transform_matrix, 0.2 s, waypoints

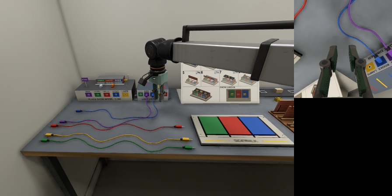R 642 -638 94, -5 -6 -100, 76 -65 1, 22. Base. Camera 660 -56 421, 6 -87 -49, -100 -5 -3
matrix: 0.653 0.756 -0.047 0.642 0.754 -0.654 -0.065 -0.638 -0.080 0.006 -0.997 0.094; gripper: 0.022
base: 0.000 0.000 0.000

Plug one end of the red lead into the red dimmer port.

matrix: 0.789 0.611 -0.068 0.621 0.609 -0.792 -0.049 -0.610 -0.084 -0.003 -0.996 0.094
